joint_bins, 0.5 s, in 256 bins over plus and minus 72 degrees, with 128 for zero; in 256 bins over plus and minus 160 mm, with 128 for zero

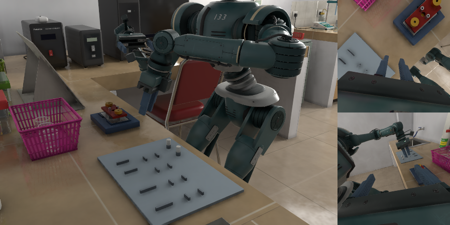R joints 12 28 16 130 -71 89 -36, 338 -153 215, 12 97 -20, 99 -12 3, 110. L joints 85 51 -82 107 -94 77 -1, 487 171 99, 21 -24 -95, -83 -55 -5, 29. Torso joints 316. Base. Camera 890 946 421, -49 -79 -36, -85 53 -1

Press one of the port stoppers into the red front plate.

128 128 128 128 128 128 128 255 114 159 131 163 78 108 205 49 128 128 128 128
